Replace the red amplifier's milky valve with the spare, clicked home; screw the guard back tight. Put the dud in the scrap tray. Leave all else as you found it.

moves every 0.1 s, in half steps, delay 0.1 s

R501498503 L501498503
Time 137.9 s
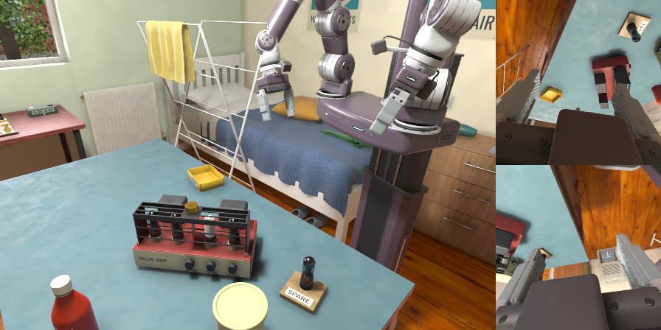C527 R525575482521593469579502561094e552470524 L573556408469594513449495414094e616463452

R501494503 L502494501
R502482501e500482500 L502480501e500482500
R502464501e498464499 L501464503e500464500
R502450501e500452500 L501450503e500454500
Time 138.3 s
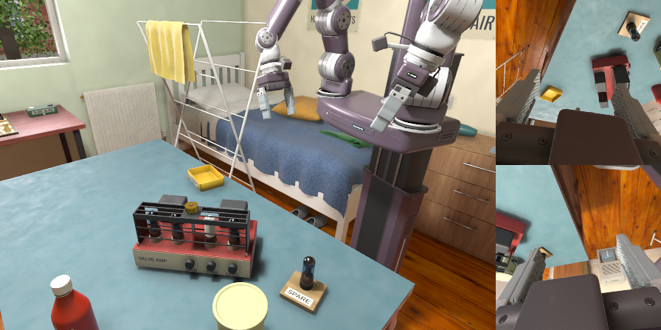C527 R525573482521593469579502561094e553469524 L573553408469594513450495414094e617462453

R501444503e505452504 L501444503e502454505
R501448503e505454504 L502448501e501456503
R501456503e500458500 L502456501e500456500
R502458501e498458499 L502458501e500458500
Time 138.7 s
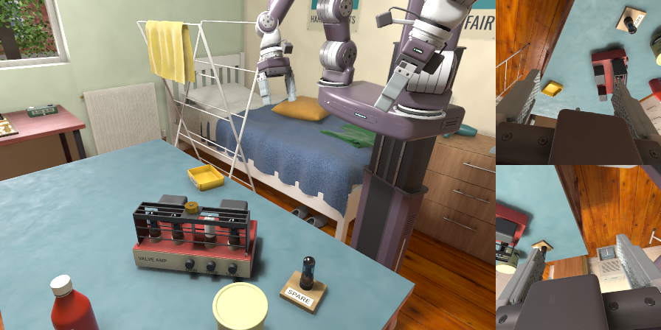C527 R525562482521593469579502561094e554459525 L573542408469594513450495414094e617453453

R500460500e496458498 L501460503e499458497
R502472501e492464494 L501472503e496460494
hold
hold
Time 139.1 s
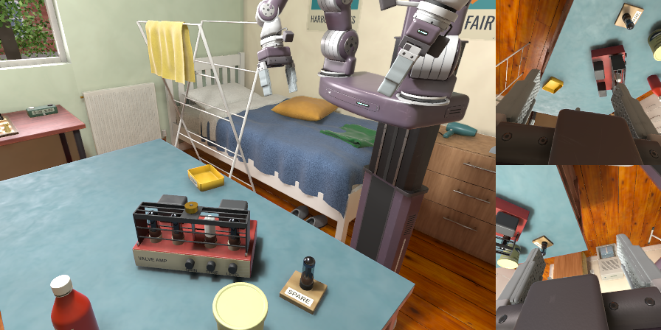C527 R525555482521593470579502561094e553451524 L573536408469594513449495414094e617444453

hold
hold
hold
B500500501
B502500508
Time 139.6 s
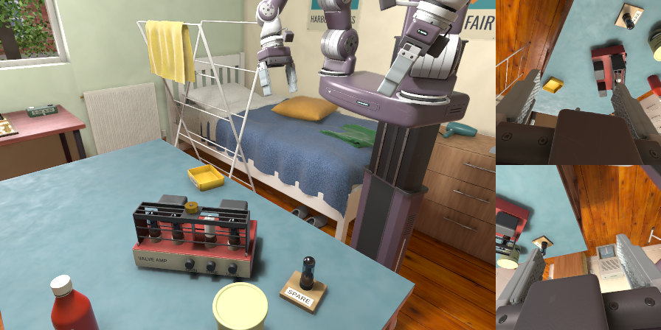C527 R525556482521593470579502561094e552450524 L573536408469594513450495414094e616443452

B504501520
L500498500 B507502533
B510503544
B512503554
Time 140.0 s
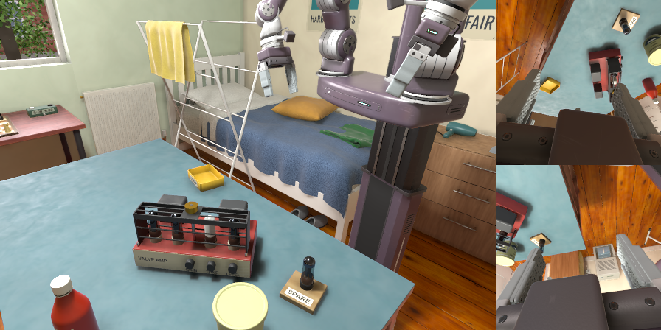C527 R525555477522593470576502565094e550450520 L577535406469594511454495411094e618443452

B514504564
B515505571
B516505576
B517505580
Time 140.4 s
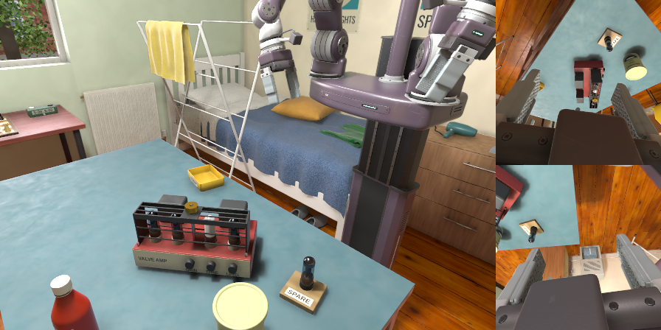C527 R526556458527593475563502577094e544450505 L590536397467594506470495405094e622443450

B517505581
B517506580
B516505576
R501498503 B516505571
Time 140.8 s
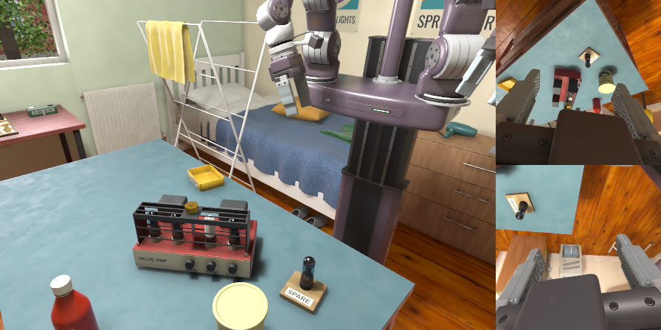C527 R534556434532593482544502590094e540450484 L609536390467594498493495400094e629443448

B514504564
B512503555
B509502545
B507502533
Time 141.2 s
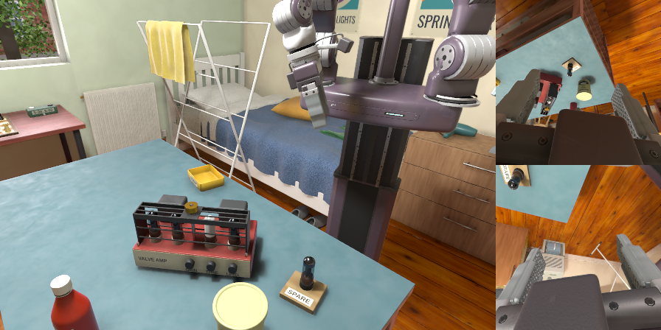C527 R543556416535593489526502597094e540450466 L626536386468594492512496401094e634443448

B504502520
hold
hold
hold
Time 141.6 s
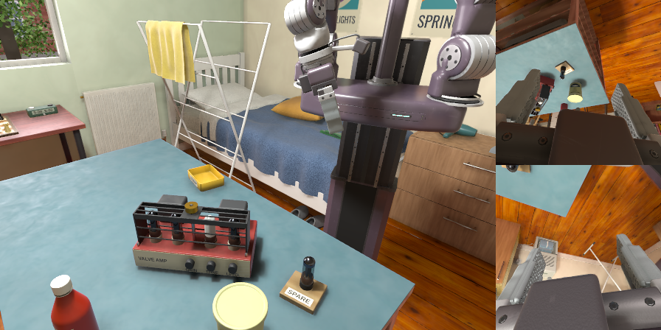C527 R548556410536593491519502598094e541450460 L633536387468594490519495402094e636443449

hold
hold
hold
hold
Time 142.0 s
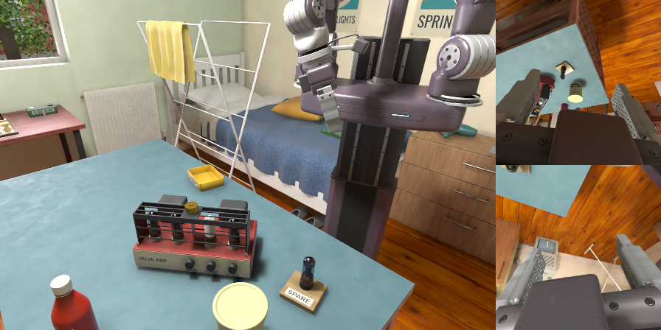C527 R548556411536593491520502598094e541450460 L632536387468594490519495402094e636443449

hold
hold
R470506498498504506460 L471510512495524496460
R440516494493510510460 L441520521492548492460
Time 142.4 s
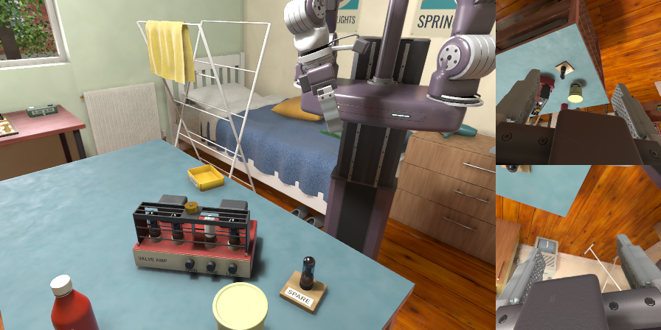C527 R548556411536593491520502598094e541450460 L632536387468594490519495402094e636443449

R414524492492514514461 L418528528493568491460
R399526492493516517500 L408532532498578490460
R391528490496514520500 L402536532496584490460
R392528489495514522500 L402538532491584492460
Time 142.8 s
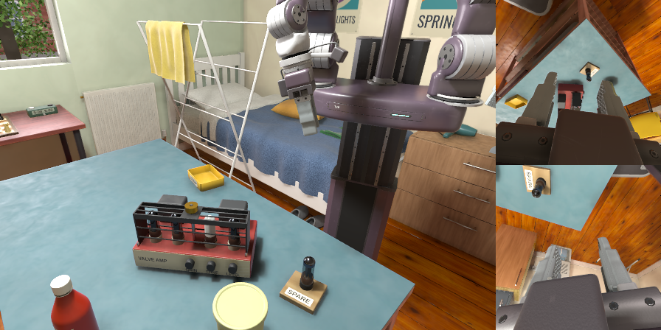C527 R532560409527595484528509596050e536452459 L618541391472596499475492403054e636444446

R392530489497512523500 L400538531484584497460
R392528493499510523500 L398536530477582503470
R392526493499510522500 L396536530473580506500
R392526493501508522500 L395536531473580506500
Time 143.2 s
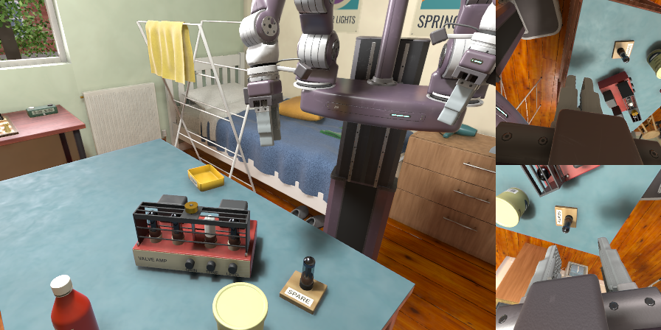C527 R510566406512597480533515593050e528456455 L597550397478597504425486435000e631445439

R392528493503506523500 L395536531473576508500
R394526494504504521500 L394536529473572508500
R402524495505502519500 L394534529473570508500
R413520495506502518500 L393534531473568508500
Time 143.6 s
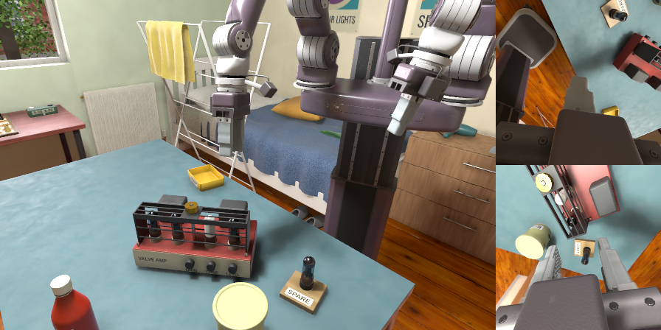C527 R488572404497598482535518592050e518463451 L575558402475597498404475487000e620448434

R434516498504502515500 L393534531472564510500
R455510498502500512500 L394534529472562510500
R478504501501500507500 L396534530472560510500
L396532530472556510500
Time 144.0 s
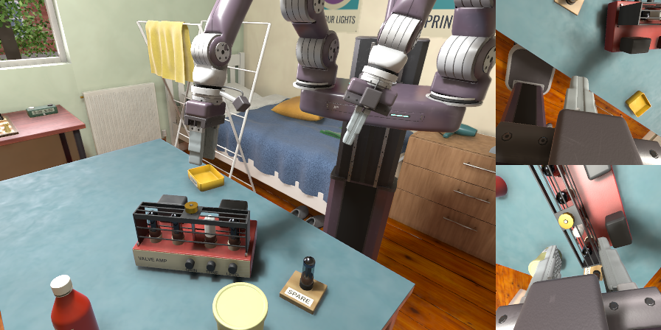C527 R473576403488598485534518592050e512468448 L553566407469595492411474536000e606454432

L393532531472554510500
L392530528469552511500
L398526526466546518500
L403524524466542524500
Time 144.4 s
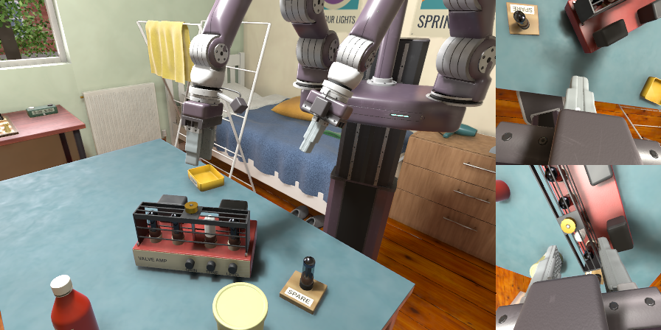C527 R472576403487598485534519592050e512469448 L531574412460591487434481572000e591464434

Re496502498 L407520525466538529500e492584525
L408520526465536531500
L420518525468530523500
L440514518477522514500
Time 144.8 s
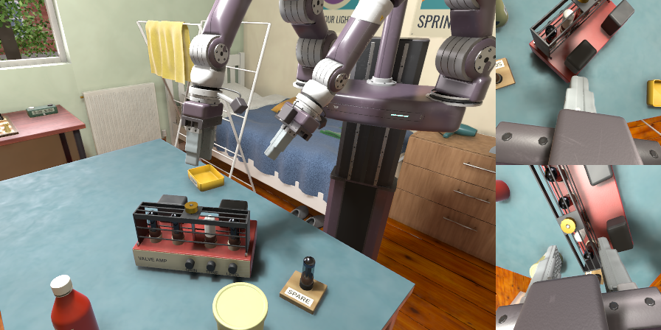C527 R472576404487598485534519592050e512468448 L511579417440578480459492591000e587479438

L465506511485514509500
L487502505
hold
hold
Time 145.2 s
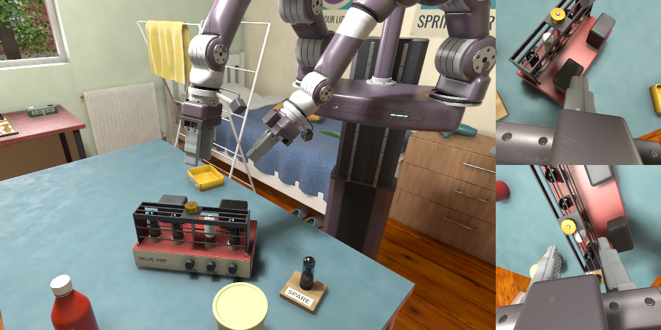C527 R472576403487598485534518592050e512468448 L502582419433571479470500595000e582485440

hold
hold
L502498501
R504496502 L504496502
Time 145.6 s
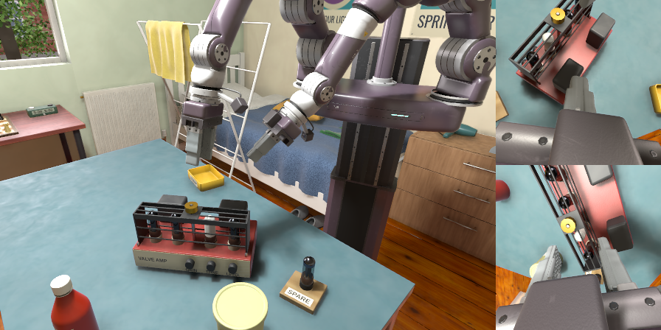C527 R472576403487598485534519592050e512468448 L502582419433571479470500595000e582485440

hold
hold
hold
hold
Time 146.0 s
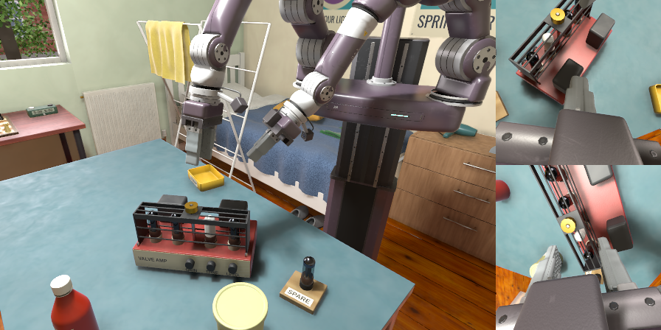C527 R472576404487598485534519592050e512468448 L502581419433571479470500595000e582485440

R501506498498522495494 L493518495
R499514493498544490500 L485540489
R496520490497562486500 L479552482500498500500
R495524487498572484500 L479550482
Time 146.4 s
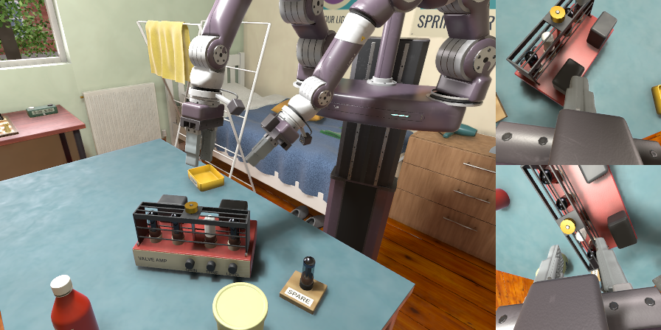C527 R472577403488598486548518586044e511470447 L500585418433571479470500595000e580489439

R496524485500578485500 L484540487
R497524486499580487500 L491528492
R497522486500580489500 L500512496
R497522488500580489500 L504502500
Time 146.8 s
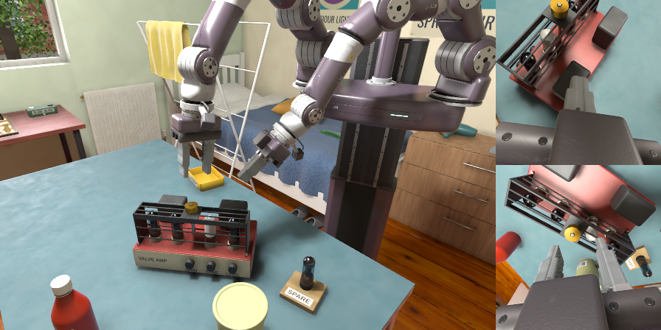C527 R470583400493599492587510548044e508477442 L496595415433571478469500595000e575497437

R497524488502580490500
R495524487502580490500
R495522487503574493500
R497520488502566494500
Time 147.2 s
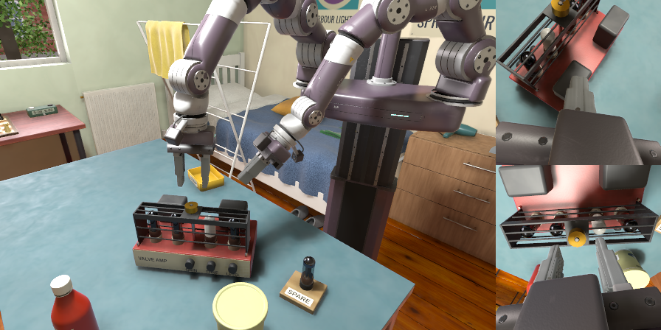C527 R469588397497600497600503493044e505484438 L496595415433571478469500595000e575498437

R499514491504550495500
R502508494503536497500
R503504499500520500500
hold
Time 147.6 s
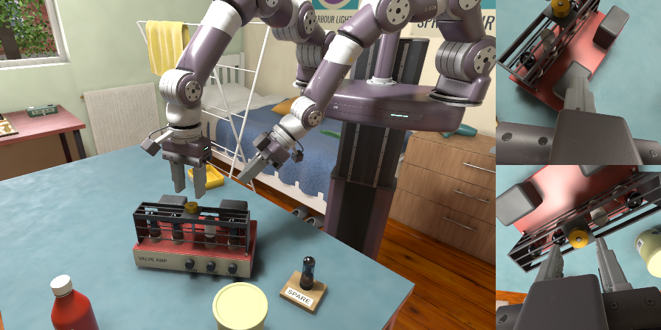C527 R468592395500600500590500456044e504490436 L496595415433571478469500595000e575498437

hold
R502496501
R503502499 L500502500500498500500
R503524499500498500500 L487520494
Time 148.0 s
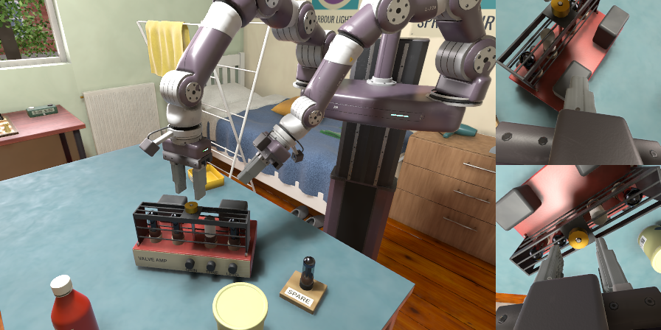C527 R468592395500600500588500453044e504490436 L496595415433571478469500595000e575498437

R503548499 L475540492
R502554501 L471552487
R502542501 L472550488499498502500
R504520502 L485540494
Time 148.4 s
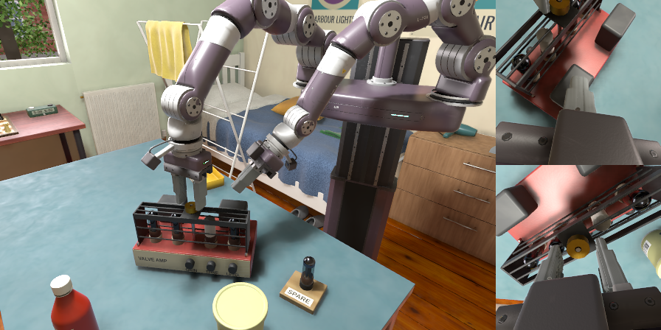C527 R468601394500600500589500454044e502496434 L491602413433571478468500595000e571506436

R504504502 L498528499
L504520502
L506518502500500500500
hold
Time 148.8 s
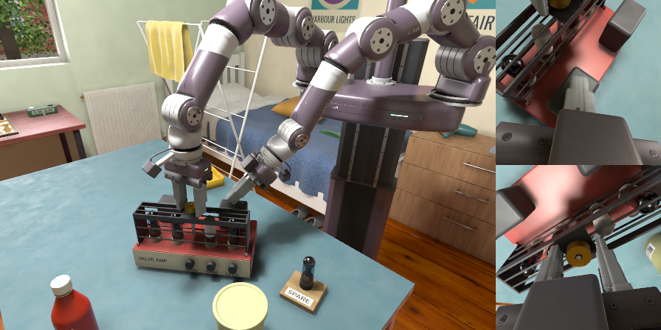C527 R468604394500600500589500454044e502498433 L489608412432570477467500595000e569512435

L506520501
hold
hold
hold
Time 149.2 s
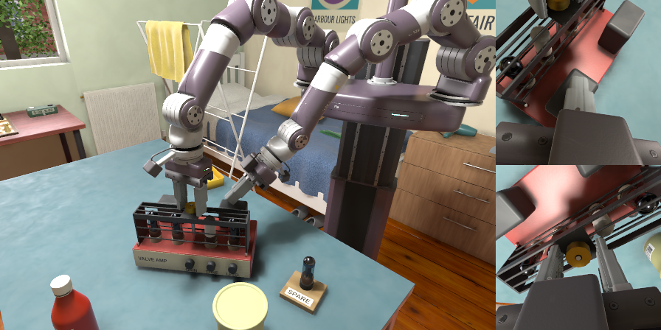C527 R468604395500600500589500454044e501499433 L488608412432569476467500595000e569513435

L512520503
hold
R503498499
R503498499
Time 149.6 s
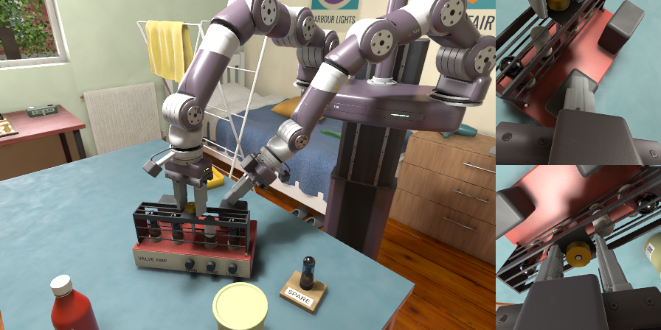C527 R468603394500600500589500454044e501499433 L488608412431569476467500595000e569513435

hold
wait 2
R501498503500500500470
hold
hold
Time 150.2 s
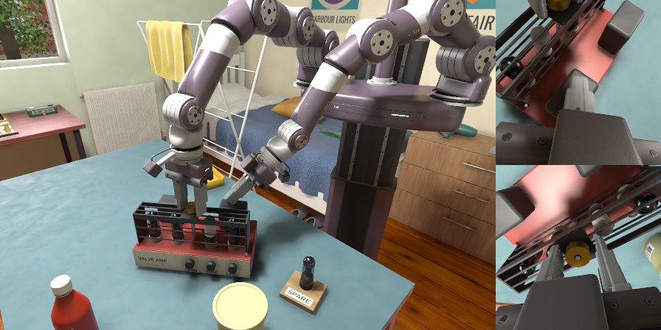C527 R468603395500600500589500454030e502499433 L488608412431569476467500595000e569513435

hold
R502498501500492500500
R502498501500454500500
R502498501502412501500
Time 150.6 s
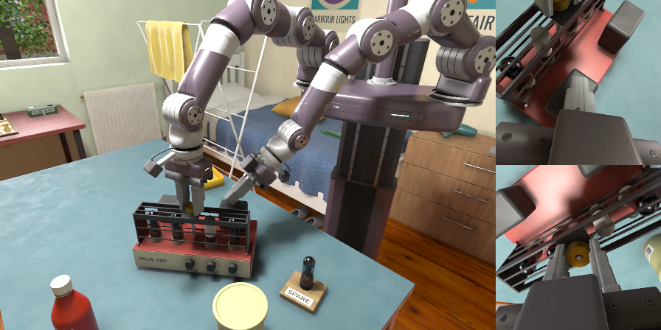C527 R468603395500600500591500458029e502499433 L488608412431569476467500595000e569513435

R502498501502390501500
R502498501502384501500
R502498501501384503500
R502498501501384503500
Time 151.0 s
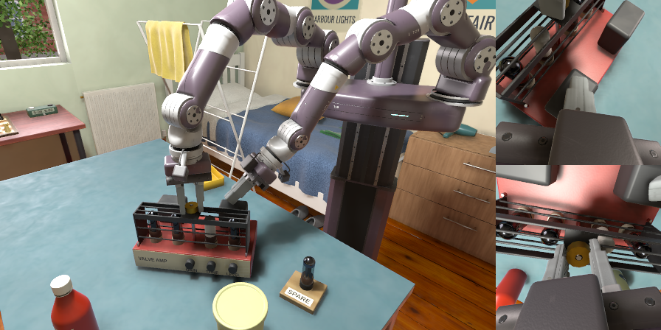C527 R468603395500600500594500534029e501499434 L488608412431569476467500595000e569513435

R502498501501384503500
R502498501501384503500
R502498501499384502500
R502498501499384502500
